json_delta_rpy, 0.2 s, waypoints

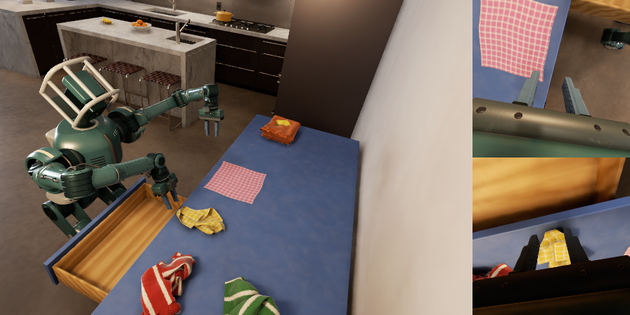R 458 -27 895, 33 0 -94, 1 100 1, 41. L 460 342 1050, 16 -17 -97, -99 0 -16, 38. Base. Camera 952 -758 1761, -25 78 -57, 93 37 10

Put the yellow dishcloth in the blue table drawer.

{"right": {"position": {"x": 14.5, "y": -13.2, "z": 35.4}, "rotation": {"roll": 0.6, "pitch": 3.3, "yaw": -4.3}}, "left": {"position": {"x": -0.3, "y": -0.1, "z": 0.2}, "rotation": {"roll": -0.1, "pitch": 0.6, "yaw": 0.0}}}
